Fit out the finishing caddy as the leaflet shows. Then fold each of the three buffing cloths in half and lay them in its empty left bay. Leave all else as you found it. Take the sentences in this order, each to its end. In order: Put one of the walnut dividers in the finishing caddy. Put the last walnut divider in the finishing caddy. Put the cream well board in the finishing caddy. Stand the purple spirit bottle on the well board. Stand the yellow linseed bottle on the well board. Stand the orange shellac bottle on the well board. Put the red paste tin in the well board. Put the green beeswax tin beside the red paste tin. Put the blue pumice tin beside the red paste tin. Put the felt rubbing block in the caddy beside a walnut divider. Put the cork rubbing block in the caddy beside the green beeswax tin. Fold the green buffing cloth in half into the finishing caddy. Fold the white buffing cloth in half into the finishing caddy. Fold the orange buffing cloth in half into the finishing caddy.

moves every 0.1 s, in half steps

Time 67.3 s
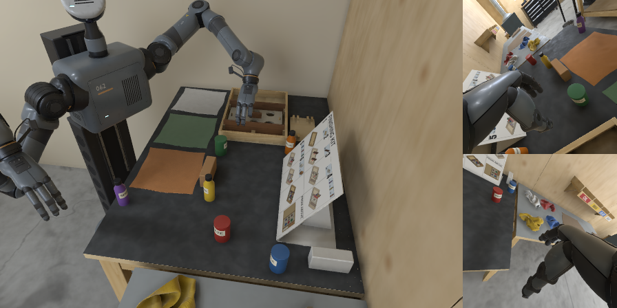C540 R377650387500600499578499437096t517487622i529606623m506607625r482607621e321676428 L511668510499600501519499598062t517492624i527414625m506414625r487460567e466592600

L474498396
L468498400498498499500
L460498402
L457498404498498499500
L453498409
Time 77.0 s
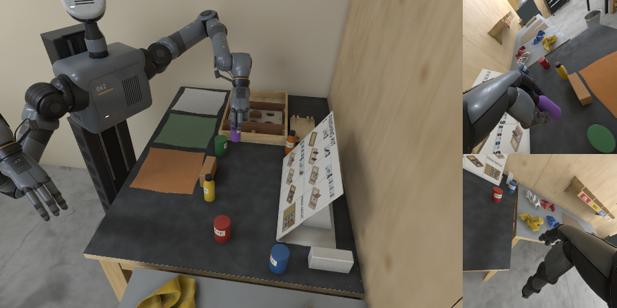C540 R377650387500600499578499437096t517487622i529606623m506607625r482607621e321677427 L505660492500600501498499600032t517478623i526430625m506431624r487458557e475600596

L529500592500494500500
L523500596
L519502600502496501500
L514502602502496501500
L509502603502496501500
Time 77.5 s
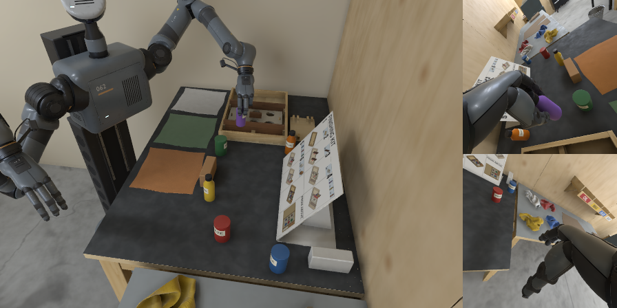C540 R377650387500600499578499437096t517487622i529606623m506607625r482607621e321677427 L510660519500600501493499600032t517478623i526430625m506431624r486457556e456583602

L509502604500496500500e442482518
L510502605500496500500e447500525
L509502604e453514527
L509504604502498501500e456520524
L509504604502496501500e461518520
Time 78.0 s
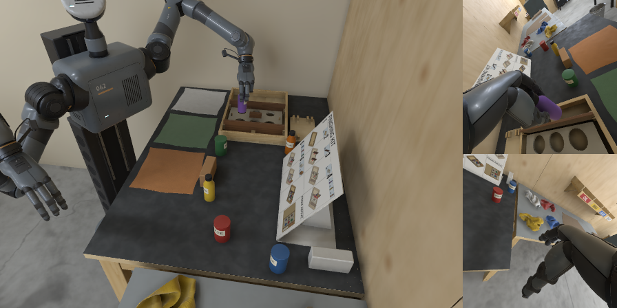C540 R377650387500600499578499438096t517487622i529606623m506607625r482607621e321676428 L512661544500600500490500599032t517478623i526430625m506431624r486457556e440583608

L509502604502496501500e466510513
L509502604502496501500
L508504600502496501500
L509506594502496501500
L507514578
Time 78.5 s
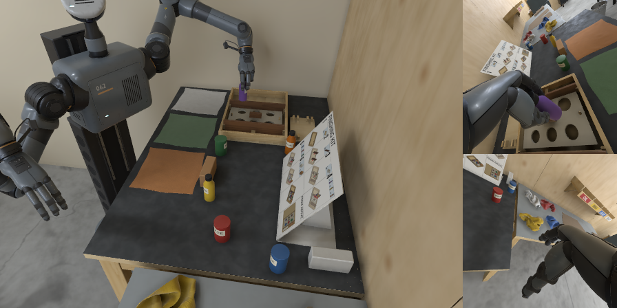C540 R377650387500600499578499437096t517487622i529606623m506607625r482607621e321676428 L514662574500600500485500599032t517478623i526430625m506431624r486457556e433585610

L505526557502498501500
L504538537
L503546519
L503548508
L501546503
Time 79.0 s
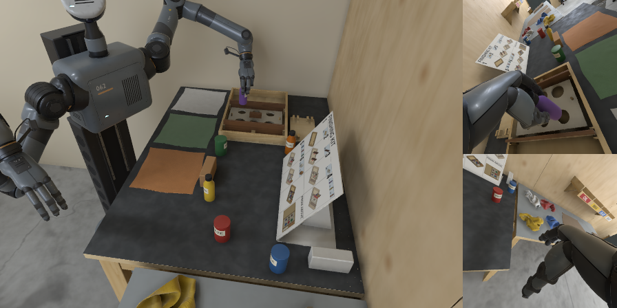C540 R377650387500600499578499437096t517487622i529606623m506607625r482607621e321676428 L515674582499600501485499599032t517478623i526430625m506431624r486457556e437587611

L500540500
L498534499
L498526499
L500518500
L500510500
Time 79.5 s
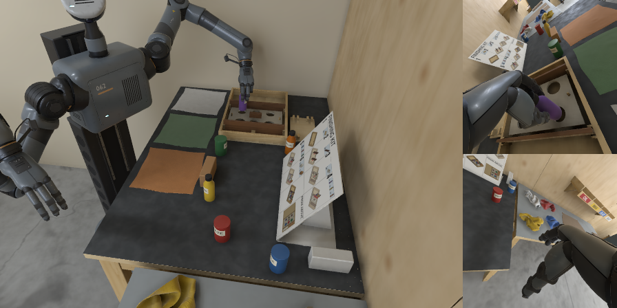C540 R377650387500600499578499437096t517487622i529606623m506607625r482607621e321676428 L515681582499600501485499599032t517478623i526430625m506431624r486457556e440588611

hold
hold
hold
L498502499
L497506501
L497508501
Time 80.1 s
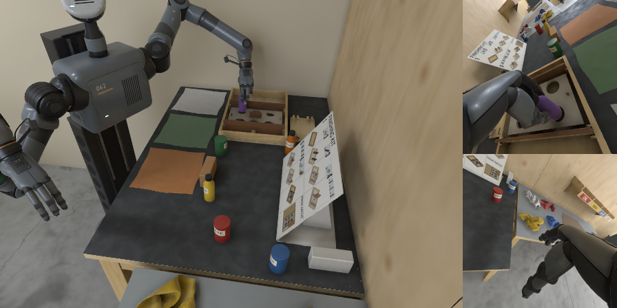C540 R377650387500600499578499437096t517487622i529606623m506607625r482607621e321676428 L515683582499600501485499599032t517478623i526430625m506431624r486457556e441588611

L497508501
L497508501
L498508499
L498508499
L498510499
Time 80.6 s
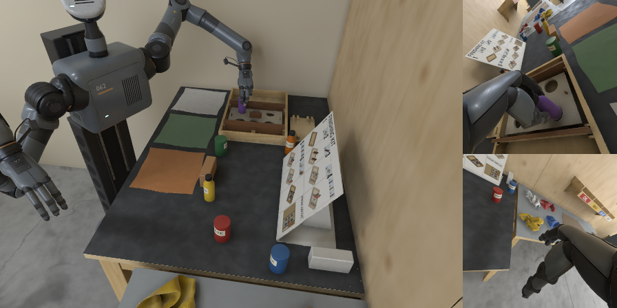C540 R377650387500600499578499437096t517487622i529606623m506607625r482607621e321676428 L514685582499600501485499599032t517478623i526430625m506431624r486457556e442589611

L500510500t503481496
L500510500
L500508500
L500508500
L500510500
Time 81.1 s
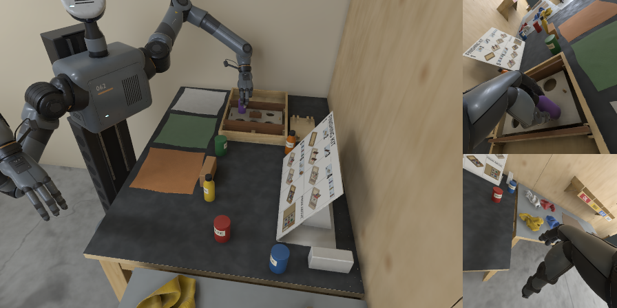C540 R377650387500600499578499437096t517487622i529606623m506607625r482607621e321676428 L514688582499600501485499599032t517478624i526430625m506431624r486457556e443589611

L500510500
L500510500
L500510500
L500508500
L500508500
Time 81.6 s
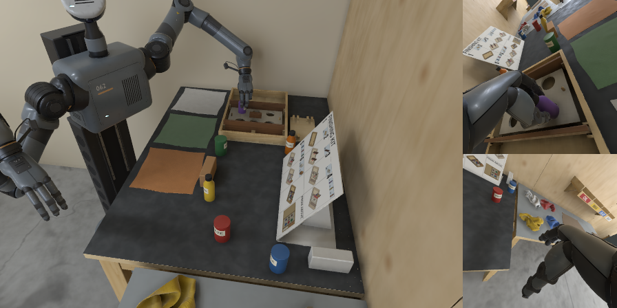C540 R377650387500600499578499437096t517487622i529606623m506607625r482607621e321676428 L514691582499600501485499599032t517478624i526430625m506431624r486457556e445590611

L498508499
L497508501
L500498500
L500498500
hold
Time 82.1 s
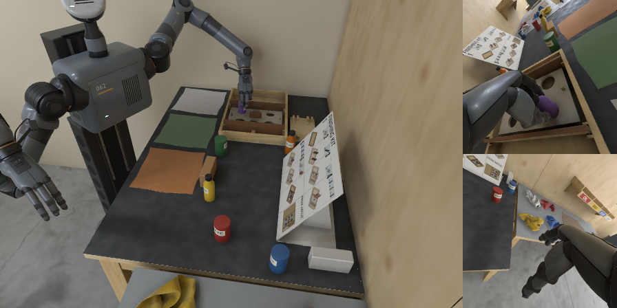C540 R377650387500600499578499437096t517487622i529606623m506607625r482607621e321676428 L514691582499600501485499599032t517479624i526430625m506431624r486457556e445590611

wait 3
Lt501488498i500507499m500505499
Lt500498500i500501500m500501500
Lt500501500i500499500m500499500
Lt500501500i500499500m500498500
Lt500501500i500498500m500498500
Lt500502500i500497500m500497500
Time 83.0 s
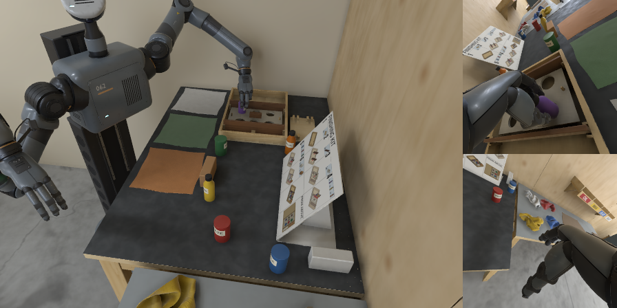C540 R377650387500600499578499437096t517487622i529606623m506607625r482607621e321676428 L514691582499600501485499599037t517481624i526428625m506429625r486457556e445590611

Lt500507500i501492500m500492500r500501503
Lt500510500i501490500m500489500r500502506
Lt500507500r500502508
Lt500503500r500502506
Lr500501504
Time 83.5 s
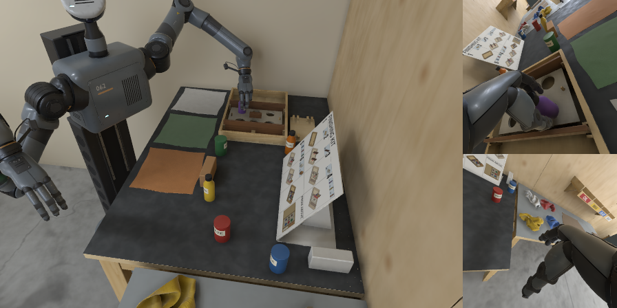C540 R377650387500600499578499437096t517487622i529606623m506607625r482607621e321676428 L514691582499600501485499599056t517490624i527417625m506418625r487460564e445590611

Lr500500503
hold
hold
L500490500
L498478499
L497464501
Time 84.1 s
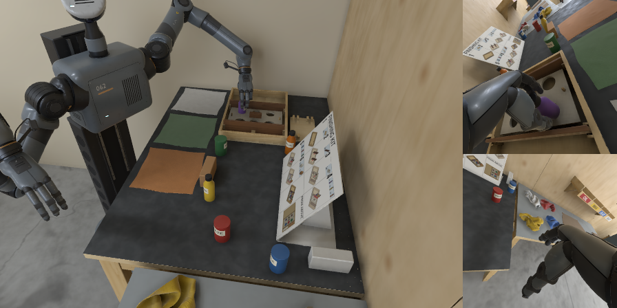C540 R377650387500600499578499437096t517487622i529606623m506607625r482607621e321676428 L514689582499600501485499599056t517490624i527417625m506417625r487460567e444590611

L500452500
L500436500
L499424497t500503500i500497500m500497500
L498426486500498500500
L497434466
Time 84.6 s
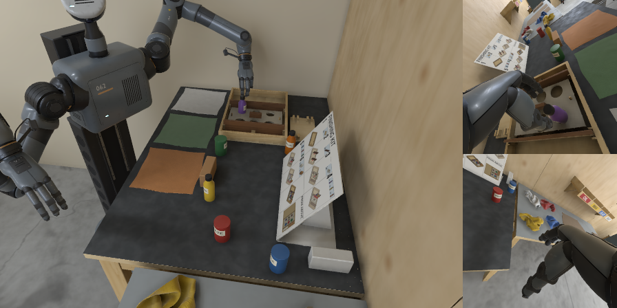C540 R377650387500600499578499437096t517487622i529606623m506607625r482607621e321676428 L514672581500600501484499599060t517492624i527415625m506415625r487460567e435586611

L498458436499496502500
L496484411499494502500
L495498397497494501500
L494500395498494499500
L494500395498492499500
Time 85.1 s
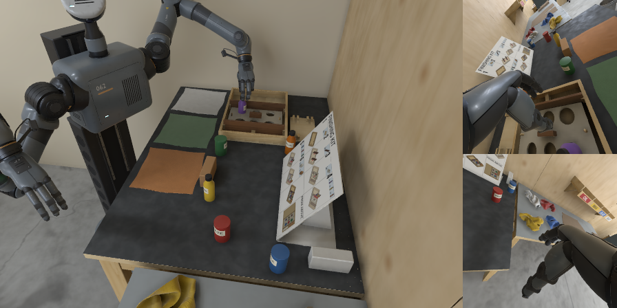C540 R377650387500600499578499437096t517487622i529606623m506607625r482607621e321676428 L513666560499600501480499598062t517493624i527414625m506415625r487460567e436584609

L492500394500492500500
L494500395500494500500
L493500396498494499500
L491500396498492499500
L489500397498492499500
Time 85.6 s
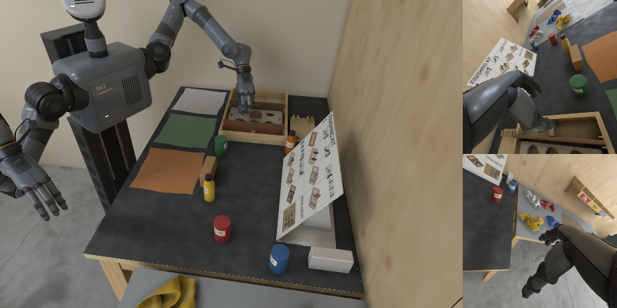C540 R377650387500600499578499437096t517487622i529606623m506607625r482607621e321676428 L512666529499600501473499596062t517493624i527414625m506414625r487460567e447582606

L486500398498492499500
L483500401498492499500
L477500398498492499500
L474500401498492499500
L471502402500492500500
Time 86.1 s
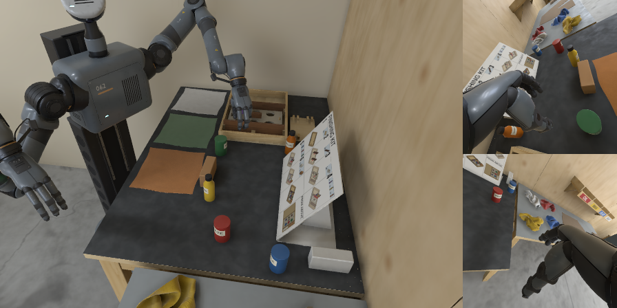C540 R377650387500600499578499437096t517487622i529606623m506607625r482607621e321676428 L506666501499600500466499594062t517493624i527414625m506414625r487460567e464589600

L470502404500492500500
L466500404498490499500
L461500404498490499500
L457498404498490499500
L452500405500490500500
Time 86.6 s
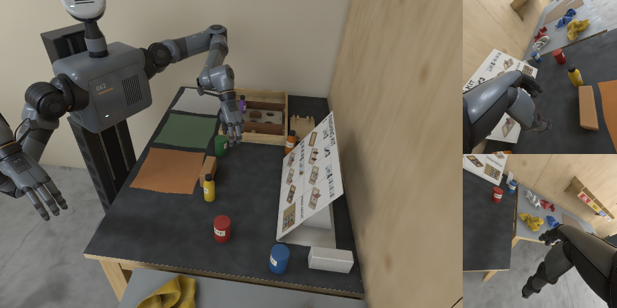C540 R377650387500600499578499437096t517487622i529606623m506607625r482607621e321676428 L498667477499600500459499591062t517493624i527414625m506414625r487460567e486616588

L452502406500490500500
L453502409500492500500
L454500416498492499500
L457500424498492499500e518528405
L463504436500494500500
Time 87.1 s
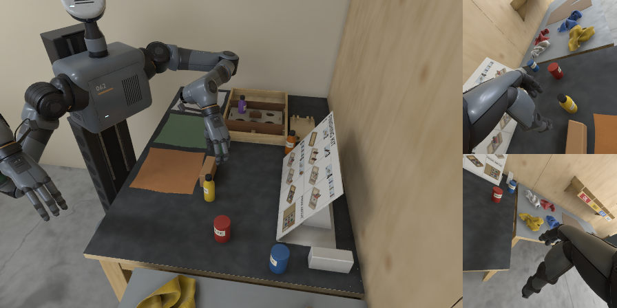C540 R377650387500600499578499437096t517487622i529606623m506607625r482607621e321676428 L486667452499600500451500587062t517493624i527414625m506414625r487460567e496632560

L472512450500496500500
L481524468
L492532483498498499500
L498536495
L500534500
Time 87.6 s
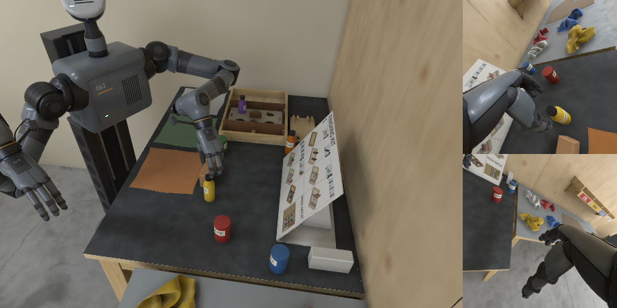C540 R377650387500600499578499437096t517487622i529606623m506607625r482607621e321676428 L481672442499600500448500586062t517493624i527414625m506414625r487460567e496637550

L500526500
L500518500
hold
hold
hold
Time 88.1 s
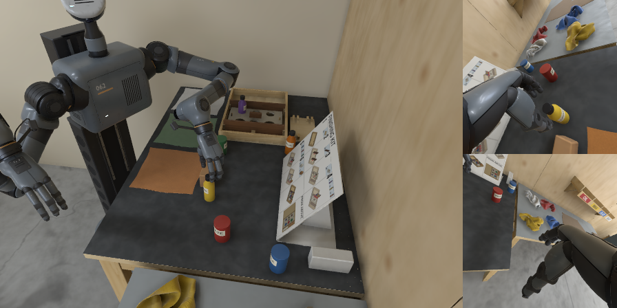C540 R377650387500600499578499437096t517487622i529606623m506607625r482607621e321676428 L481677442499600500448500586062t517493624i527414625m506414625r487460567e495639550

L499508502
L497518501
L497530501501500498500
L498540499
L498544499
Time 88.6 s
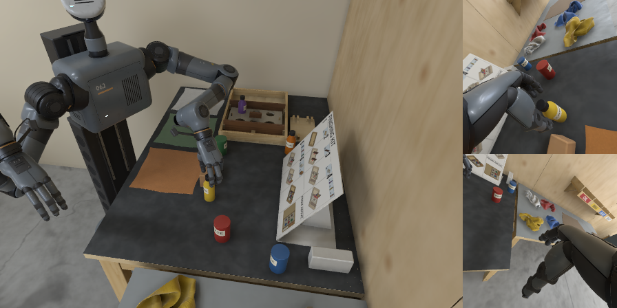C540 R377650387500600499578499437096t517487622i529606623m506607625r482607621e321676428 L480685442500600500448500586062t517493624i527414625m506414625r487460567e494642551

L499542502
L499536502e497510503
L500530500
L500522500
L500516500
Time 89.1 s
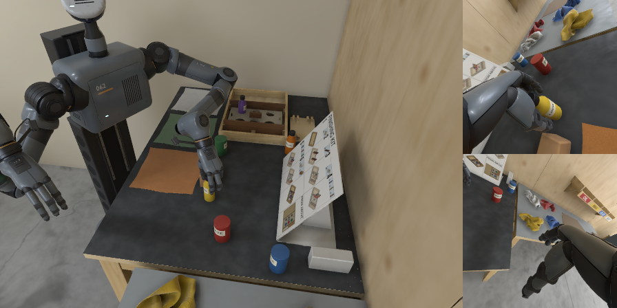C540 R377650387500600499578499437096t517487622i529606623m506607625r482607621e321676428 L480693443500600500448500586062t517493624i527414625m506414625r487460567e493646551

L500508500
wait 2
Lt500499500i500502500m500503500
Lt500493500i499508500m500509500
Lt500489500i499511500m500512500
Lt500490500i499511500m500512500
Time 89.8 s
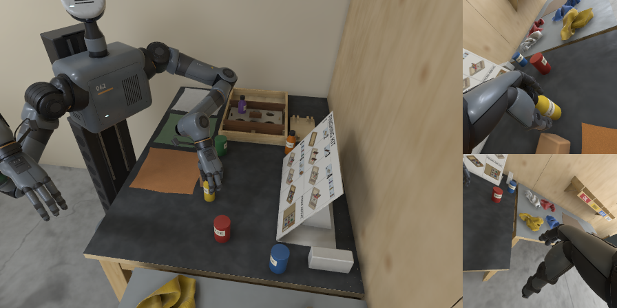C540 R377650387500600499578499437096t517487622i529606623m506607625r482607621e321676428 L480694443500600500448500586049t517487624i526421625m506422625r487460567e493646551

Lt500490500i499511500
Lt500490500i499506500m500506500
Lt500501499i500501499m500501499
Lt501495498i500504498m500504498r500500499
Lt502487497i499508498m500507497r500500497
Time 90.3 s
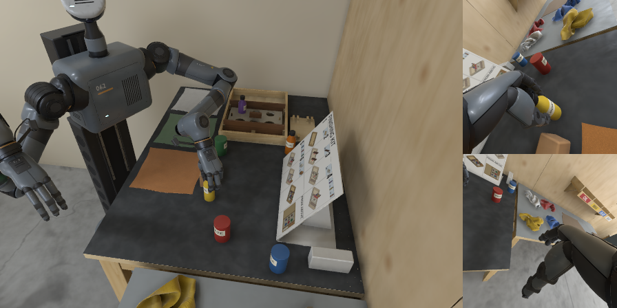C540 R377650387500600499578499437096t517487622i529606623m506607625r482607621e321676428 L480694443500600500448500586036t516481624i526428625m506429625r487460567e493646551

Lt502482496i499509498m500508497
Lr500500497
Lt502481496i499510498m500510498r500500497
Lr500500497
Lr500500497
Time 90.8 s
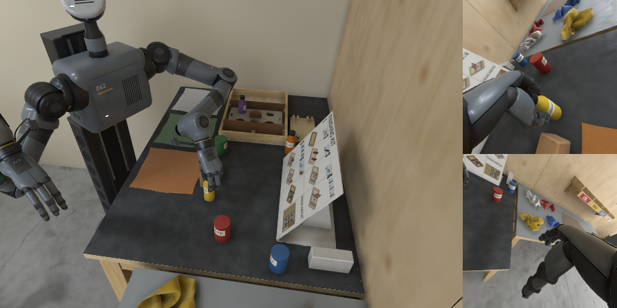C540 R377650387500600499578499437096t517487622i529606623m506607625r482607621e321676428 L480694443500600500448500586032t517479623i526430624m506431624r487460562e493646551

Lr500500497
L500498500
L500490500t501481496r500499498
L500480500
L500468500
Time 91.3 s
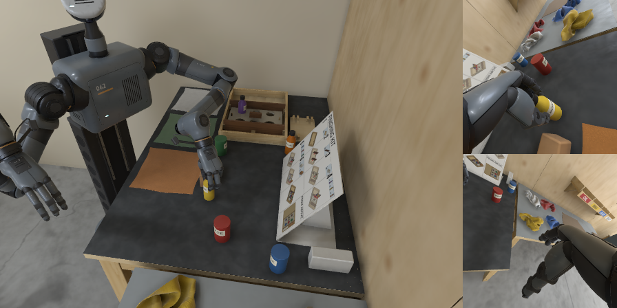C540 R377650387500600499578499437096t517487622i529606623m506607625r482607621e321676428 L480693443500600500448500586032t517479623i526431624m506432625r487459558e493645551

L500456500r500499499
L499442502
L499432502502500501500
L502422505e512458497
L507420510500502500500e513452506
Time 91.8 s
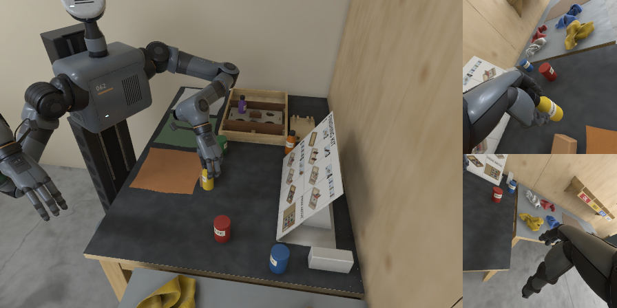C540 R377650387500600499578499437096t517487622i529606623m506607625r482607621e321676428 L480676443499600500448499586031t516479623i526430624m506432625r487458557e495638550

L518432528500504500500e508460527
L532452547500506500500e501468553
L543474565500506500500e493468580
L553488578500508500500e484462596
L557496584500508500500e474454602
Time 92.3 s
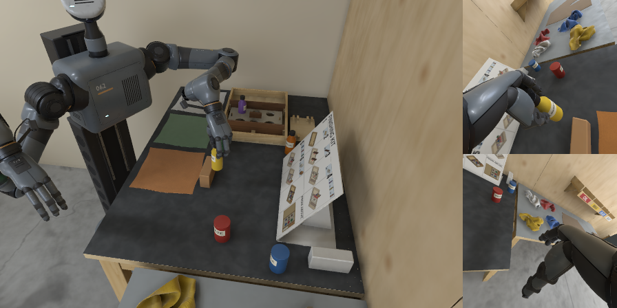C540 R377650387500600499578499437096t517487622i529606623m506607625r482607621e321676428 L488665454500600500452500588031t516479623i526430624m506432625r487458557e495628567

L559498585502508501500
L557498584502510501500
L556498586500510500500
L553498587500508500500
L553498589500508500500
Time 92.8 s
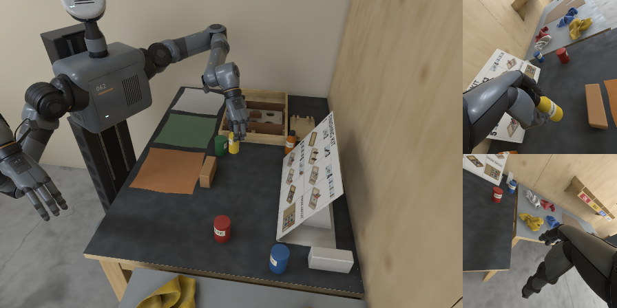C540 R377650387500600499578499437096t517487622i529606623m506607625r482607621e321676427 L504665480500600501461499592031t516479623i526430624m506432625r487458557e482610592

L550498590500508500500
L545498590502508501500t503481496i499510498r500499499
L542498593502508501500
L539500594500506500500
L537500595500506500500
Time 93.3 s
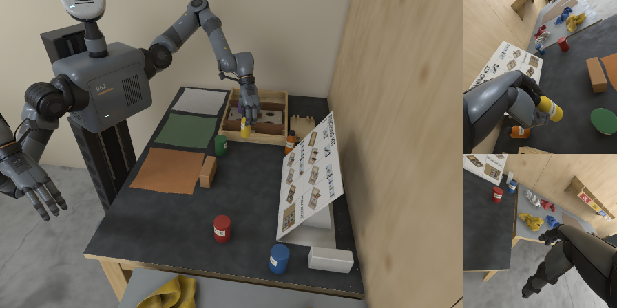C540 R377650387500600499578499437096t517487622i529606623m506607625r482607621e321676427 L516664505500600500468499595031t517479623i526430625m506432625r486457556e464588600

L532500595502508501500
L530500596502508501500
L526500599502508501500
L522500599500508500500
L520502598500508500500
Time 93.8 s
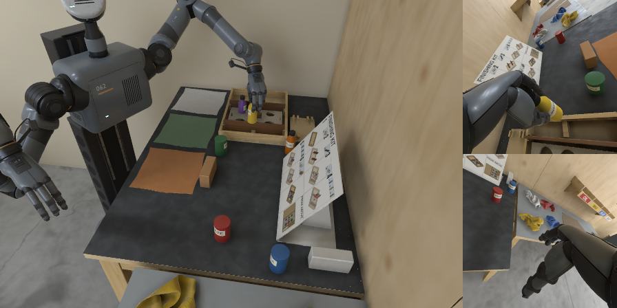C540 R377650387500600499578499437096t517487622i529606623m506607625r482607621e321676427 L524664532500600500474500597031t517479623i526430625m506432625r486457556e454582603

L519502600502508501500
L519502600502508501500
L519500600502506501500
L519500600502506501500
L520500594500506500500e496520514
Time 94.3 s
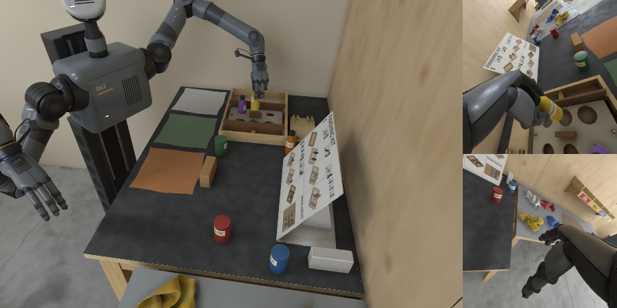C540 R377650387500600499578499437096t517487622i529606623m506607625r482607621e321676427 L529665560499600501480499598031t517479623i526430625m506432625r486457556e450583605

L518504587500506500500e501522513
L514510572503506499500
L511520555
L508530536502502501500
L504538521
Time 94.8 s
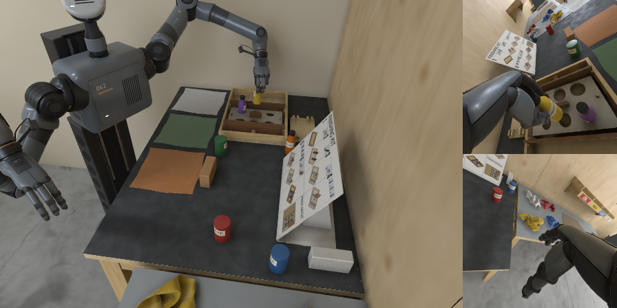C540 R377650387500600499578499437096t517487622i529606623m506607625r482607621e321676428 L532669578500600501484499599031t517479623i526430625m506432625r486457556e452587607

L500542509
L501540503
L500536500
L498528499
L500520500
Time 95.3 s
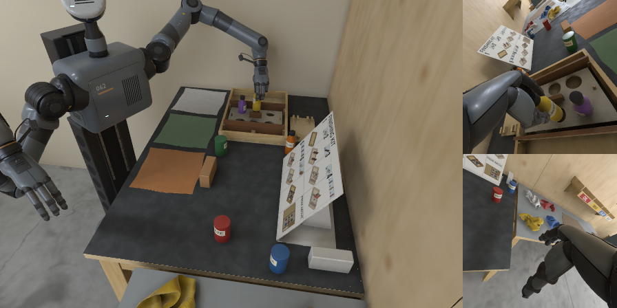C540 R377650387500600499578499437096t517487622i529606623m506607625r482607621e321676428 L532679579499600501484499599031t517479623i526430625m506432625r486457556e456590606

L500514500
hold
hold
hold
hold
L500500500
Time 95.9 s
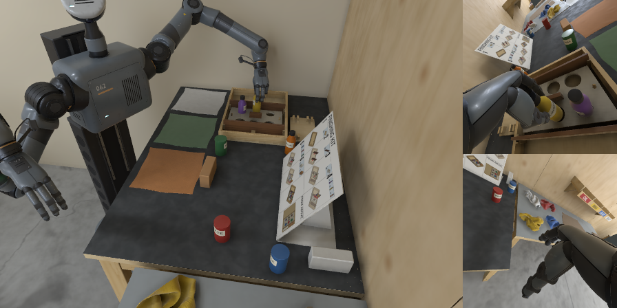C540 R377650387500600499578499437096t517487622i529606623m506607625r482607621e321676428 L532681579499600501484499599031t517479623i526430625m506432625r486457556e457590606

L500502500498500499500
hold
L499502502496500500500
L499502502496500500500
L497504501496500500500
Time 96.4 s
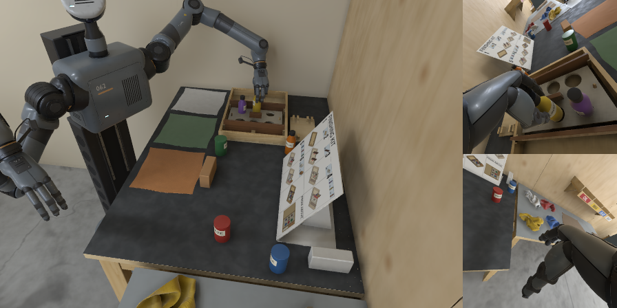C540 R377650387500600499578499437096t517487622i529606623m506607625r482607621e321676428 L532682579500600498484502599031t517479623i526430625m506432625r486457556e457591606

L498504499
L500504500498500499500
L500506500498500499500
L499508502
L500510500
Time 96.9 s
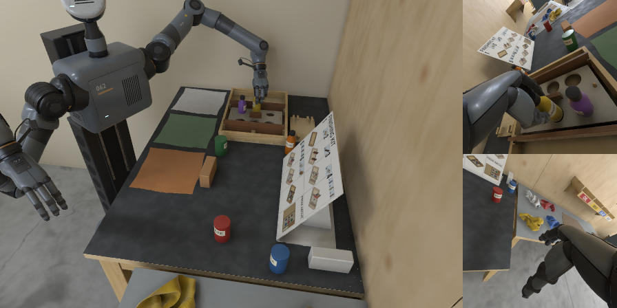C540 R377650387500600499578499437096t517487622i529606623m506607625r482607621e321676428 L532684579500600496484503599031t517479623i526430625m506432625r486457556e458591606

L498510499
L498510499
L499510502
L500510500
L500510500
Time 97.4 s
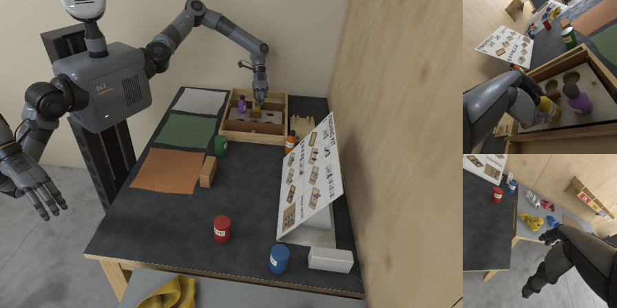C540 R377650387500600499578499437096t517487622i529606623m506607625r482607621e321676428 L532687579500600497484503599031t517479623i526430625m506432625r486457556e459592605

L500510500
L500510500
L500510500
L500508500
L500508500
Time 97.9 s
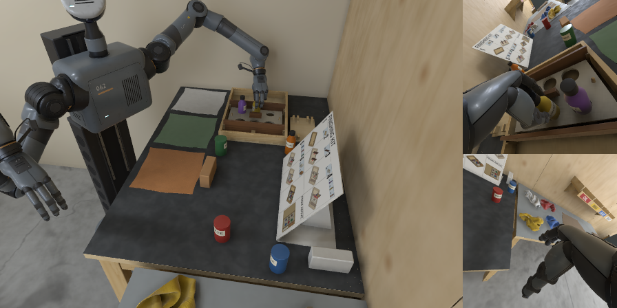C540 R377650387500600499578499437096t517487622i529606623m506607625r482607621e321676428 L532690579500600496484503599031t517479623i526430625m506432625r486457556e461593605

L498508499t501482496m500509496
L500498500
hold
L500500500
hold
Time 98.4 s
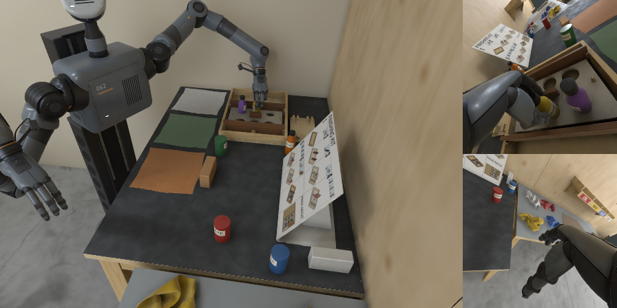C540 R377650387500600499578499437096t517487622i529606623m506607625r482607621e321676428 L532690579500600497484503599031t516479623i526430625m506432624r486457556e461593605

hold
hold
Lt502485497i499509498m500507497
Lt501494499i500504499m500503499
Lt500501500i500499500m500499500
Lt500501500
